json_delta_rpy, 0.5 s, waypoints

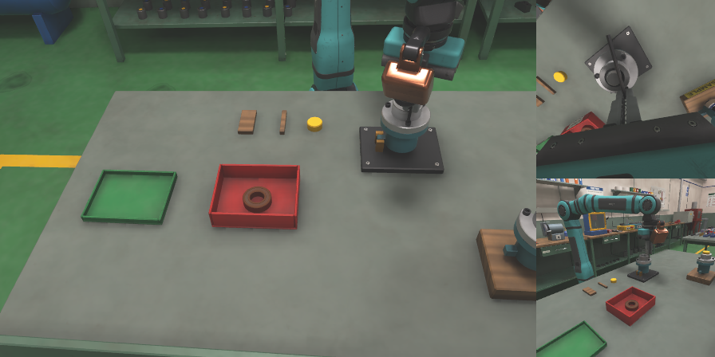R 507 153 145, 1 -1 -100, 30 95 0, 4. Camera 1178 55 662, -67 -16 -73, -16 98 -7

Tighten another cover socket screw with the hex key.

{"arm": {"position": {"x": 1.8, "y": -4.2, "z": -0.3}, "rotation": {"roll": 0.3, "pitch": -0.1, "yaw": 68.7}, "grip": 0.00}}
